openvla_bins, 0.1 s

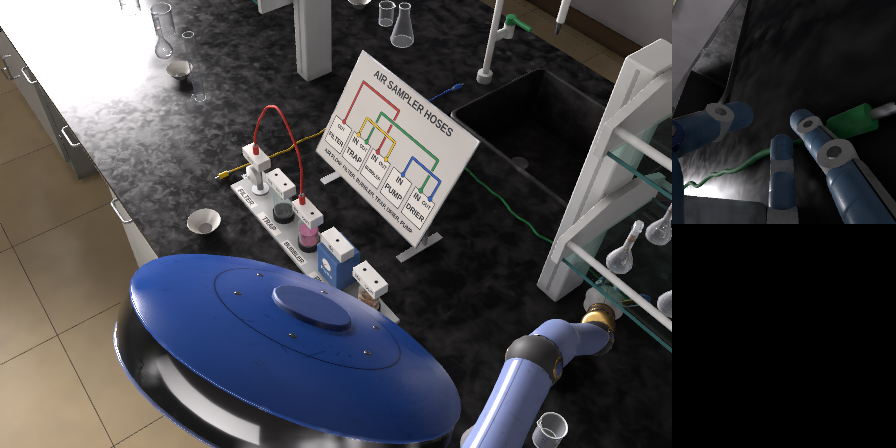R 667 142 1606, 46 -41 79, -2 88 47, 25, tips 0 -33 145, 11 8 155, -14 6 155. Base. Camera 2152, 0 -66 -76

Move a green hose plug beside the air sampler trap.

128 128 128 128 128 128 55 128 127 129 128 128 128 128 128 128 128 128 128
